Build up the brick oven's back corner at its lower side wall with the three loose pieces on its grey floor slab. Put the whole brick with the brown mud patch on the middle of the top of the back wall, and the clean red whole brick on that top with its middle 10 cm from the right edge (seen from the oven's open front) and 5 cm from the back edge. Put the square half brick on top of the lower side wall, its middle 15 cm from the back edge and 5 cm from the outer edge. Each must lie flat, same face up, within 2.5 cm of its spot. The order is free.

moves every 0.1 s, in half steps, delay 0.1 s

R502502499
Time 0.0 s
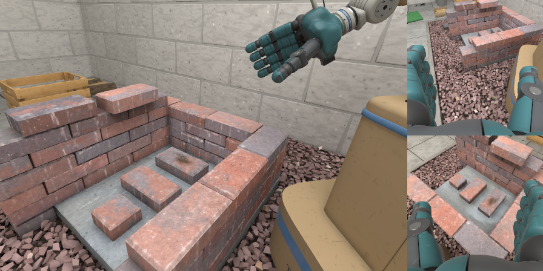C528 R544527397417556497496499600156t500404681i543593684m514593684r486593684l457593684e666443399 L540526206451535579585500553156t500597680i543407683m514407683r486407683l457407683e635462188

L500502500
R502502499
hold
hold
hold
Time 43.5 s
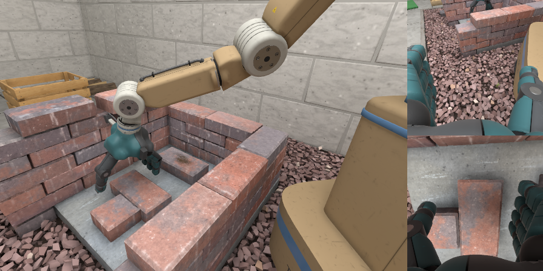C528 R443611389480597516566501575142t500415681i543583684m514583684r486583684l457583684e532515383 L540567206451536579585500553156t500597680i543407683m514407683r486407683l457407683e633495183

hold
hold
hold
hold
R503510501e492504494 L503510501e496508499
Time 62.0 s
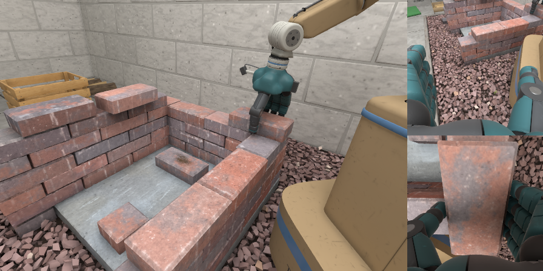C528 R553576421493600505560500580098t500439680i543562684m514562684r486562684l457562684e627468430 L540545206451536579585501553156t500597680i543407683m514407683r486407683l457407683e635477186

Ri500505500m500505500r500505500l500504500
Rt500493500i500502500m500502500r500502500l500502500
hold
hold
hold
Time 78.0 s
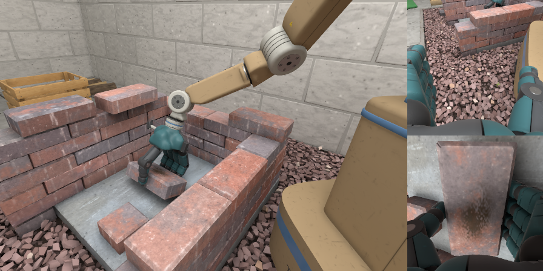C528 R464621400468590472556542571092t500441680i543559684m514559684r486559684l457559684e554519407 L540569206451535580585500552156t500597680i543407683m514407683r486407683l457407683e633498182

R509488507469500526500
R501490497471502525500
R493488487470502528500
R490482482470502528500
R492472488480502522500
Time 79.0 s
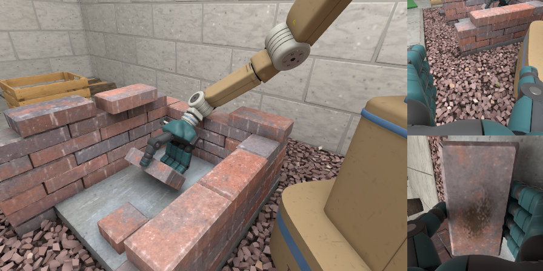C528 R465611400446564445540576550093t500443680i543561683m514561683r486561683l457561683e559516413 L540569206451535580585500552156t500597680i543407683m514407683r486407683l457407683e633498182

hold
R500490500
hold
hold
R501488502
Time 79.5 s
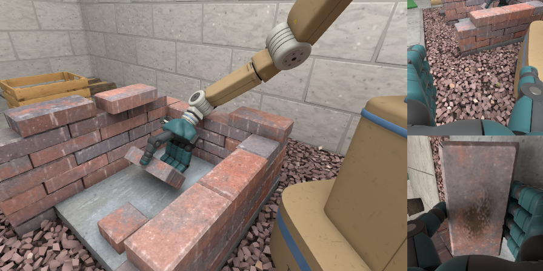C528 R464611400446564445540577550093t500443680i543561683m514561683r486561683l457561683e560516413 L540569206451535580585500552156t500597680i543407683m514407683r486407683l457407683e633498182

R499476503e501486504 L499490498e498492501
R496458501e498470501 L497472499499500503500e499478503
R496446501501500502500e497456499 L499458498e501470504
R501450502e496456495 L502462499e501470508
R508464504e495462493 L504472501e499476509
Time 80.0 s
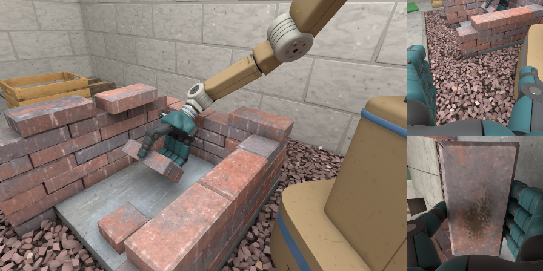C528 R463603400445563445539577550093t500443680i543562683m514562683r486562683l457562683e560511413 L540562206451535579585502552156t500597680i543407683m514407683r486407683l457407683e633493183

R510482503e486482490 L504488501501500497500e498490507
Re489496493 L504500501e496500501
R503494503502500499500 Le497504499
L500500500
hold
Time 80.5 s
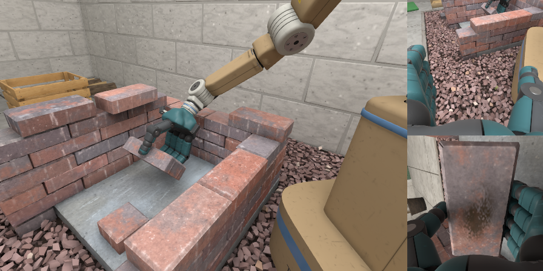C528 R464601400446564445540577550093t500443680i543562683m514562683r486562683l457562683e559506411 L540560206451536579585500553156t500597680i543407683m514407683r486407683l457407683e634490184

hold
hold
hold
hold
hold
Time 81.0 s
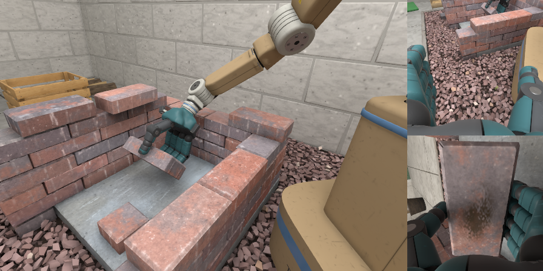C528 R464601400446564445540577551093t500443680i543562683m514562683r486562683l457562683e559506412 L540560206451536580585500552156t500597680i543407683m514407683r486407683l457407683e634490184

hold
hold
hold
hold
hold
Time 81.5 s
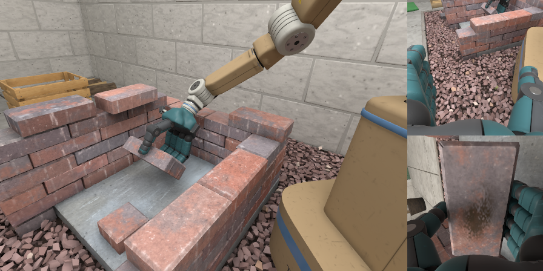C528 R464601400446564445540577550093t500443680i543562683m514562683r486562683l457562683e559506412 L540560206451536580585500552156t500597680i543407683m514407683r486407683l457407683e634490184

hold
R503478503
R506464506
R508446512
R512434515
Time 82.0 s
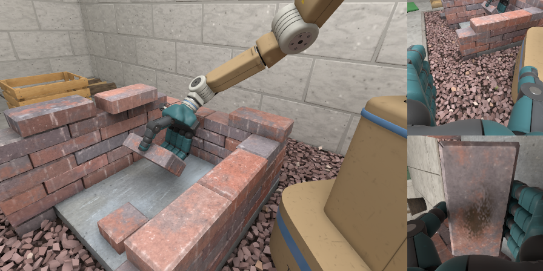C528 R465597401446564446540576551093t500443680i543562683m514562683r486562683l457562683e562505414 L540560206451536580585500552156t500597680i543407683m514407683r486407683l457407683e634490184

R511420513
R512408515
R515396518
R521392524
R531398534
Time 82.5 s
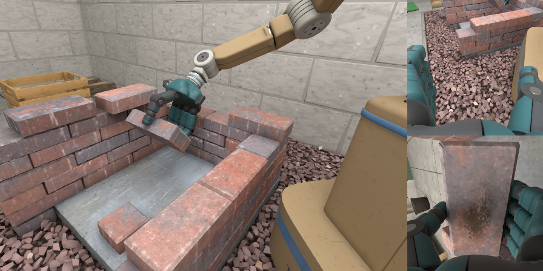C528 R469575406446565446541576551093t500443680i543562683m514562683r486562683l457562683e575496428 L540560206451536580585500552156t500597680i543407683m514407683r486407683l457407683e634490184

R541414543
R550430557
R558448567
R563468575
R565482577496498501500
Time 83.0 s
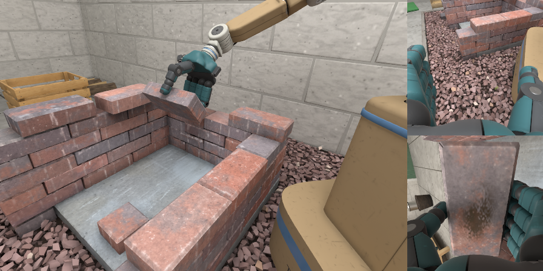C528 R481558421446565446540576551093t500443680i543562683m514562683r486562683l457562683e586473445 L540559206451536580585500552156t500597680i543407683m514407683r486407683l457407683e634490184

R563488577
R564490579
R567492580
R566494578
R565496577500498500500
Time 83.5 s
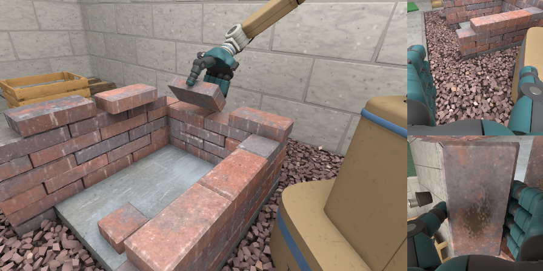C528 R497557440446564445539577551093t500443680i543562683m514562683r486562683l457562683e591464449 L540559206451536580585500552156t500597680i543407683m514407683r486407683l457407683e634490184

R567500576
R560506568
R551512554
R537522533
R526530514
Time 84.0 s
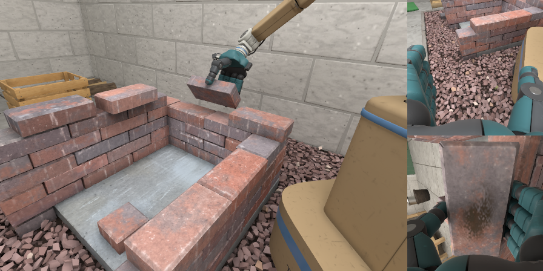C528 R514561460447564444539577551093t500443680i543562683m514562683r486562683l457562683e592468447 L540559206451536580585500552156t500597680i543407683m514407683r486407683l457407683e634490184

R513530502
R508524497
R506514498
R504504499502500499500
R501504497509500495500
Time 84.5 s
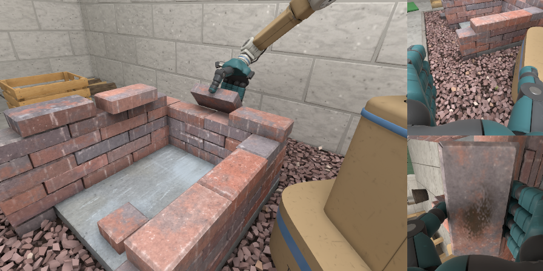C528 R517569460447564444538577551093t500443680i543561683m514561683r486561683l457561683e589476443 L540559206451536580585500552156t500597680i543407683m514407683r486407683l457407683e634490184

R500504494515500488500
R496502489520500484500
R495502485524500483500i500489500m500489500r500489500l500489500
R493504486525500481500
R492504484527500480500
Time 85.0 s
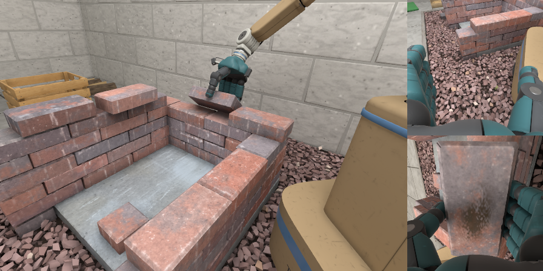C528 R515570458457579458548560564093t500441680i543559683m514559683r486559683l457559683e594466448 L540560206451536580585500552156t500597680i543407683m514407683r486407683l457407683e634490184

R494504483525500481500
R495506485523500481500
R493506486523500481500
R493506486523500481500
R493508487523500481500
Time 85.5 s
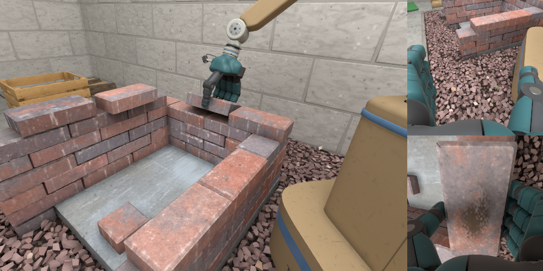C528 R513572454473594478556534575093t500441680i543559683m514559683r486559683l457559683e592457451 L540560206451536580585500552156t500597680i543407683m514407683r486407683l457407683e634490184

R494508489524500483500
R497508492521500486500
R499506496517502488500
R499504498512502492500
R497502499507500495500
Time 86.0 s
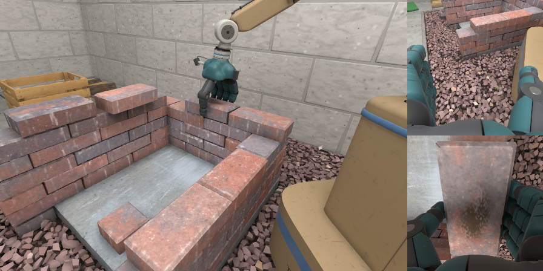C528 R512575452491600503560503580093t500440680i543559683m514559683r486559683l457559683e588465448 L540560206451536580585500552156t500597680i543407683m514407683r486407683l457407683e634490184

R500498500503500497500
R500498500
hold
hold
hold
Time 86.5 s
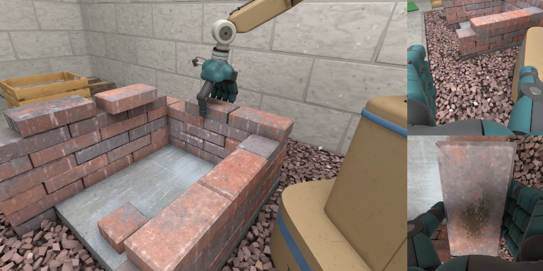C528 R511576452493600505560500580093t500440680i543559683m514559683r486559683l457559683e587468447 L540560206451536580585500552156t500597680i543407683m514407683r486407683l457407683e634490184

hold
R502488499
hold
hold
hold
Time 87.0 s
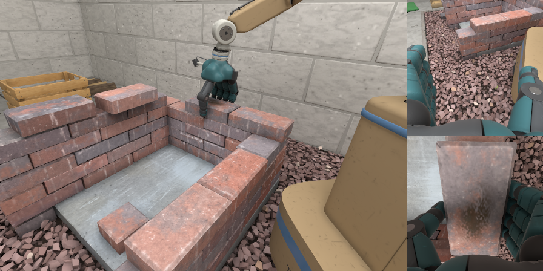C528 R512576452493600505560500580093t500440680i543559683m514559683r486559683l457559683e588467448 L540559206451536580585500552156t500597680i543407683m514407683r486407683l457407683e634490184

R502486499
hold
hold
hold
hold
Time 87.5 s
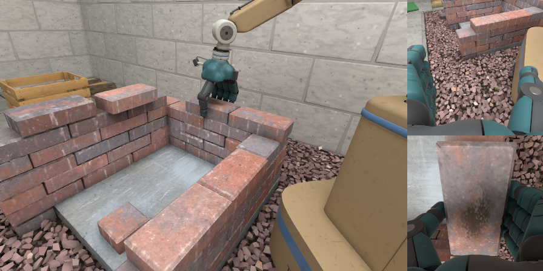C528 R512576452493600505561500580093t500440680i543559683m514559683r486559683l457559683e588467448 L540559206451536580585500552156t500597680i543407683m514407683r486407683l457407683e634490184

R499500498t500512500i500494500m500494500r500494500l500494500
Rt500501500i500499500m500499500r500499500l500499500
R500498500t500499500i500501500m500501500r500501500l500501500
Rt500498500i500502500m500502500r500502500l500502500
Rt500498500i500502500m500502500r500502500l500502500
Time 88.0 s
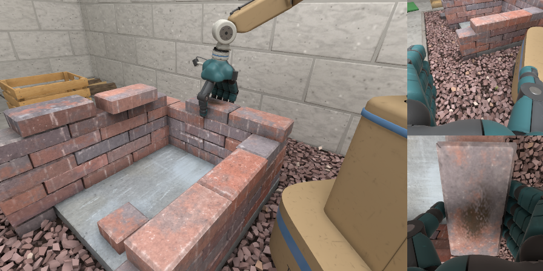C528 R512575452493600505560500580096t500439680i543560683m514560683r486560683l457560683e588467447 L540560206451536580585500552156t500597680i543407683m514407683r486407683l457407683e634490184

Rt500497500i500503500m500503500r500503500l500503500
Rt500491500i500507500m500507500r500507500l500507500
Rt500492500i500506500m500506500r500506500l500506500
Rt500494500i500503500m500503500r500503500l500503500
hold
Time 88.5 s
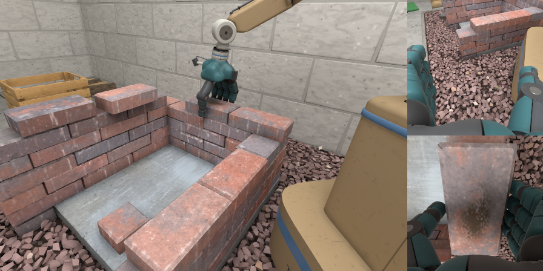C528 R512575452493600505560500580108t500432680i543567684m514567684r486567684l457567684e587467448 L540560206451536580585500552156t500597680i543407683m514407683r486407683l457407683e634490184

Rt500499500
hold
hold
hold
hold
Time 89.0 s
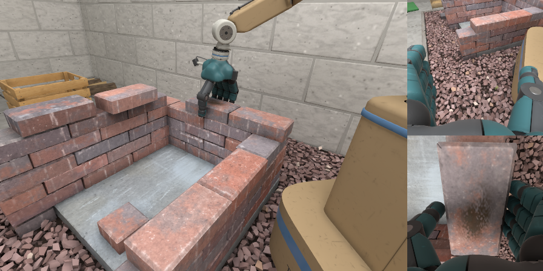C528 R512575452493600505560500580110t500431680i543566683m514566683r486566683l457566683e588467448 L540560206451536580585500552156t500597680i543407683m514407683r486407683l457407683e634490184

hold
hold
hold
hold
hold
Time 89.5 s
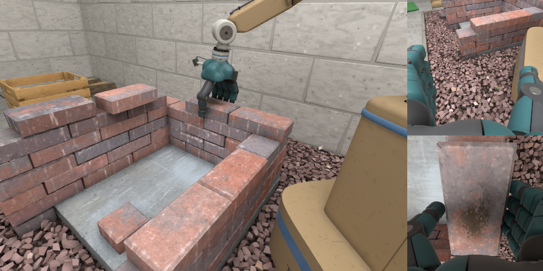C528 R512575452493600505560500580110t500431680i543566683m514566683r486566683l457566683e588467448 L540560206451536580585500552156t500597680i543407683m514407683r486407683l457407683e634490184

R498488501t500495500i500504500m500504500r500504500l500504500
R496472499t500494500i500505500m500505500r500505500l500505500
R493452492501496502500i500505500m500505500r500505500l500505500
R488442479499490503500
R473452452499480503500
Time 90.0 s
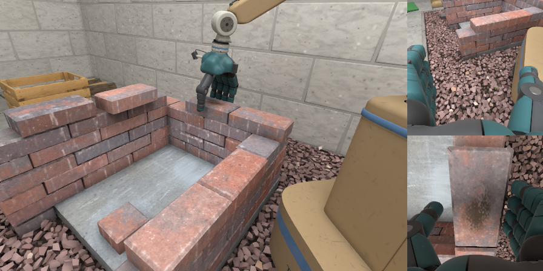C528 R510568451492600505559500581118t500427680i543571684m514571684r486571684l457571684e586460450 L540559206451536580585500552156t500597680i543407683m514407683r486407683l457407683e634490184

R459470427499472504500
R452486419498470507500
R450496418498468507500
R449502416498468507500
R450504414498468507500
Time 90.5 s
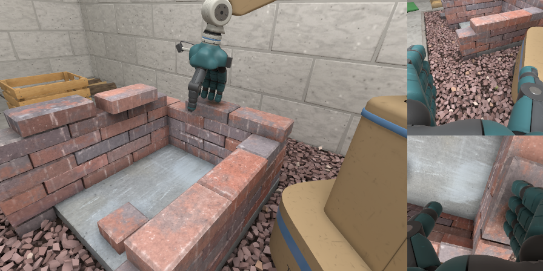C528 R498562431486599502535503594120t500426680i543571684m514571684r486571684l457571684e582463449 L540560206451536580585500552156t500597680i543407683m514407683r486407683l457407683e634490184

R451506416498468507500
R449506416498468507500
R450504418500468506500
R450504418500468506500
R451504416498468507500
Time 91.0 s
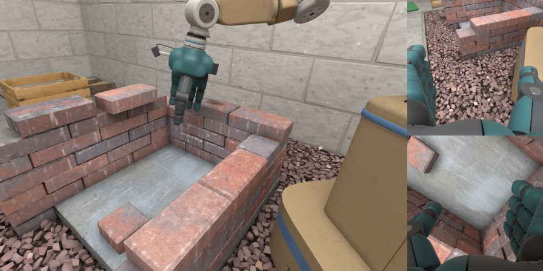C528 R484563407481598496503505600120t500426680i543571684m514571684r486571684l457571684e576486437 L540560206451536580585500552156t500597680i543407683m514407683r486407683l457407683e634490184

R451506416498468507500
R452506417499468509500
R450508418499468509500
R450512420500468506500
R453520421500468506500
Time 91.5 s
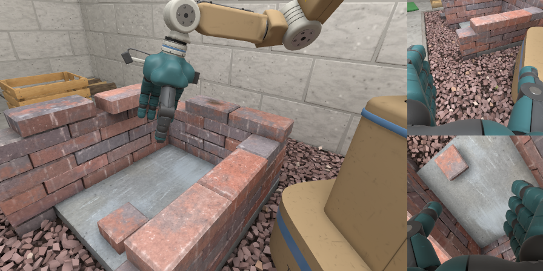C528 R470565384477597488471505596120t500426680i543571684m514571684r486571684l457571684e565503418 L540560206451536580585500552156t500597680i543407683m514407683r486407683l457407683e634490184

R456532424498468507500
R458544430498468507500
R461558437498468507500
R465570444499470509500
R473580454501472508500
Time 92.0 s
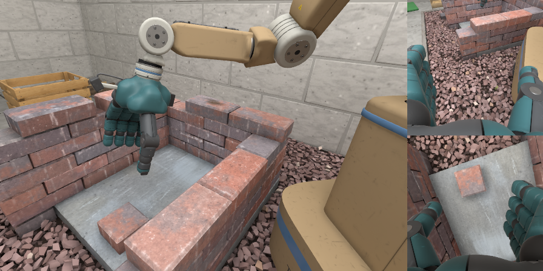C528 R458577364478595480442504582120t500426680i543571684m514571684r486571684l457571684e554512397 L540560206451536580585500552156t500597680i543407683m514407683r486407683l457407683e634490184

R478584461500474506500
R481574471500478506500
R483564476500482506500
R488548483500488506500
R494536489499492504500
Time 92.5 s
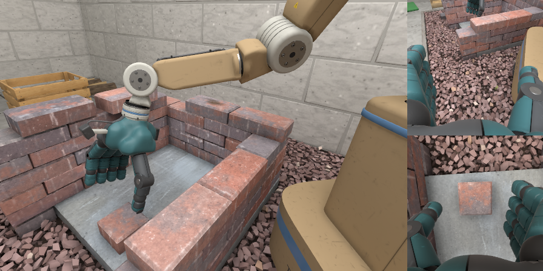C528 R452596354479594475426501567120t500426680i543571684m514571684r486571684l457571684e546513384 L540560206451536580585500552156t500597680i543407683m514407683r486407683l457407683e634490184

R499520496
R499506503501500502500
hold
R501502504500500500500
hold
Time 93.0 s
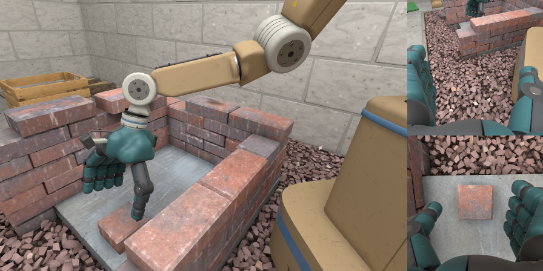C528 R451600353478594474423500564120t500426680i543571684m514571684r486571684l457571684e544513381 L540560206451535580585500552156t500597680i543407683m514407683r486407683l457407683e634490184

hold
R500500500
hold
R500500500
hold
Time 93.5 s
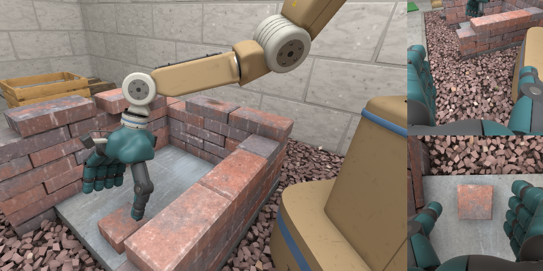C528 R451600353478594474423500564120t500426680i543571684m514571684r486571684l457571684e543512381 L540560206451535580585500552156t500597680i543407683m514407683r486407683l457407683e634490184

hold
hold
hold
R501508502 L503506501
R503524503e496520499 L504522501e497516499
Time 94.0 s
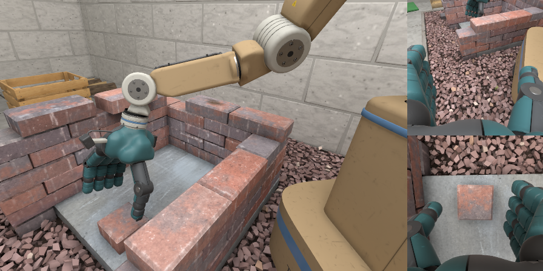C528 R451600353478594474423500564120t500426680i543571684m514571684r486571684l457571684e543512381 L540560206451535580585500552156t500597680i543407683m514407683r486407683l457407683e634490184

R504536501e499540503 L503536501e496528495
R504538501e499546504 L500536500500500500500e495530491
R496522499e494532502 L497522499e495520491
R496506499e492514501
hold
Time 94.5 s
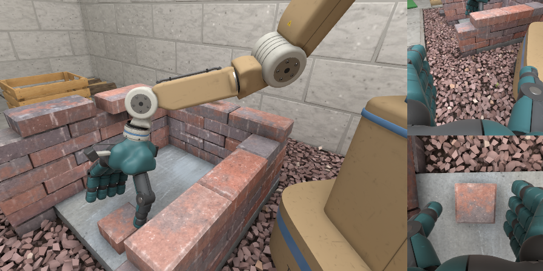C528 R451608353478594474423500564120t500426680i543571684m514571684r486571684l457571684e544521382 L540567206451536580585500552156t500597680i543407683m514407683r486407683l457407683e633496183

hold
hold
hold
hold
hold
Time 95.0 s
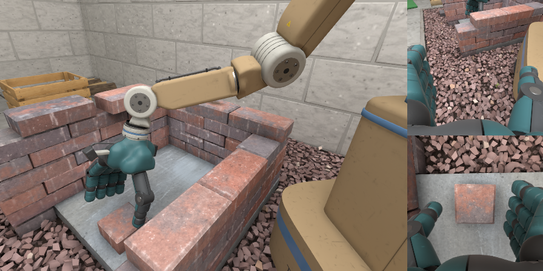C528 R451608353478594474423500564120t500426680i543571684m514571684r486571684l457571684e544521383 L540567206451536580585500552156t500597680i543407683m514407683r486407683l457407683e633496183

hold
hold
hold
R497514492
R493530486
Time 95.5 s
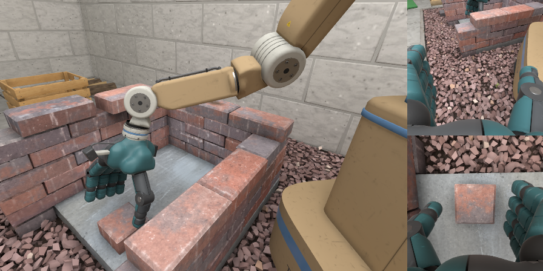C528 R451608353478594474423500564120t500426680i543571684m514571684r486571684l457571684e544521383 L540567206451536580585500552156t500597680i543407683m514407683r486407683l457407683e633496183

R492546484
R492554488
R497552491
R499540496 L500500500
R501530502
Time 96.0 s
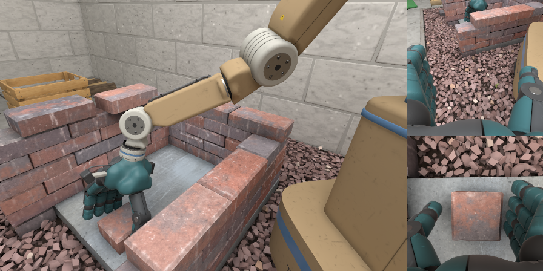C528 R449621349479594473423501564120t500426680i543571684m514571684r486571684l457571684e536519375 L540567206451536580585500552156t500597680i543407683m514407683r486407683l457407683e633496183

R501520502
R502510499
hold
hold
hold
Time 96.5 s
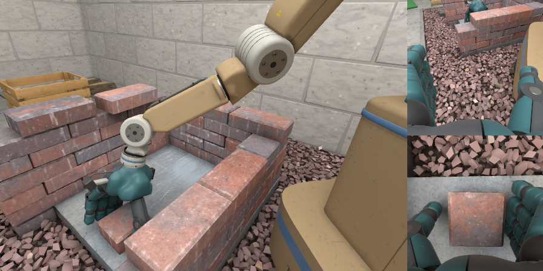C528 R449624350478594474423500564120t500426680i543571684m514571684r486571684l457571684e532517373 L540567206451536580585500552156t500597680i543407683m514407683r486407683l457407683e633496183

R503502501
hold
hold
hold
hold
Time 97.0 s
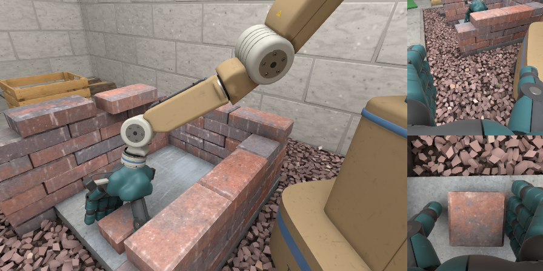C528 R449625350478594474423500564120t500426680i543571684m514571684r486571684l457571684e532517373 L540567206451536580585500552156t500597680i543407683m514407683r486407683l457407683e633496183

hold
hold
hold
hold
hold
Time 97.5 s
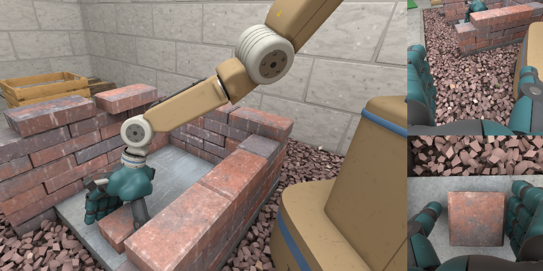C528 R449625350478594474423500564120t500426680i543571684m514571684r486571684l457571684e532517373 L540567206451536580585500552156t500597680i543407683m514407683r486407683l457407683e633496183

hold
hold
hold
hold
hold
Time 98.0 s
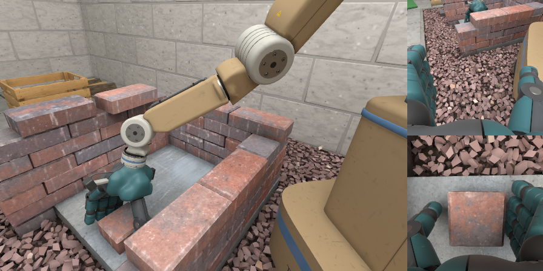C528 R449625350478594474423500564120t500426680i543571684m514571684r486571684l457571684e532517373 L540567206451536580585500552156t500597680i543407683m514407683r486407683l457407683e633496183

hold
Rt500503500i500497500m500497500r500497500l500497500
Rt500508500i500492500m500492500r500492500l500492500
Rt500512500i500488500m500488500r500488500l500488500
Rt500512500i500488500m500488500r500488500l500488500
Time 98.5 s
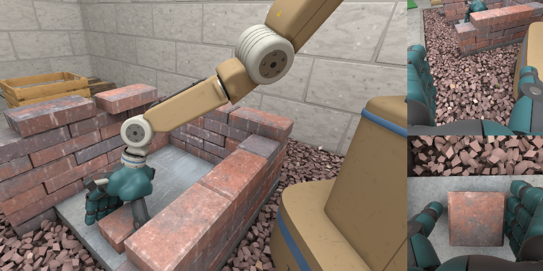C528 R449625350478594474423500564113t500429680i543567684m514567684r486567684l457567684e532517373 L540567206451536580585500552156t500597680i543407683m514407683r486407683l457407683e633496183

Rt500512500i500488500m500488500r500488500l500488500
Rt500511500i500490500m500501500r500501500l500501500
Rt500503500i500499500m500499500r500499500l500499500
Rt500510500i500498500m500497500r500497500l500497500
Rt500517499i500493500m500492500r500492500l500492500
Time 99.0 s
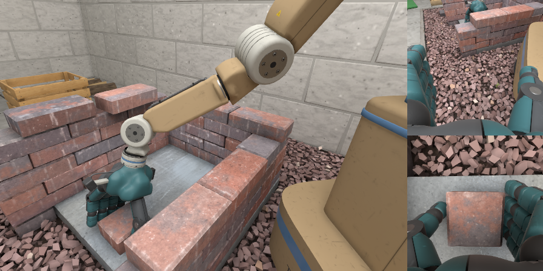C528 R449625350478594474423500564095t500439680i543560684m514560684r486560684l457560684e532517373 L540567206451536580585500552156t500597680i543407683m514407683r486407683l457407683e633496183

Rt500519499i500492500m500491500r500491500l500491500
Rt500521499i500488500m500488500r500488500l500488500
Rt500521499m500487500r500487500l500487500
Rt500521498
hold
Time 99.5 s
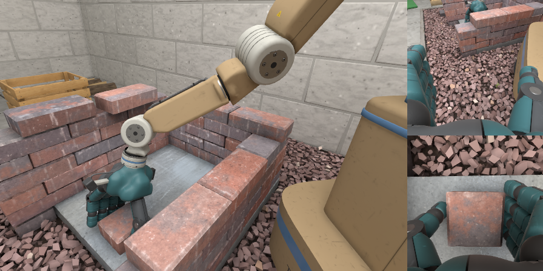C528 R449625350478594474423499564092t500440680i543558684m514558684r486558684l457558684e533517373 L540567206451536580585500552156t500597680i543407683m514407683r486407683l457407683e633496183

Rt500522498
hold
hold
R502494499
R502488499
